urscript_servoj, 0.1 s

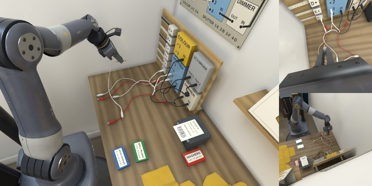R joints -59 23 83 -31 59 68, 404 374 225, 54 3 -84, 6 -100 0, 10. Torso joints 429. Base. Camera 267 -258 719, 24 61 -76, 94 -33 2
servoj([-1.0231, 0.3954, 1.4443, -0.5466, 1.0236, 1.1816])
rq_move(231)
set_torso([0.429])
set_base([0.000, 0.000, 0.0000])

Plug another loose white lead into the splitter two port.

servoj([-0.9190, 0.4380, 1.4467, -0.5784, 0.9262, 1.1421])
rq_move(254)
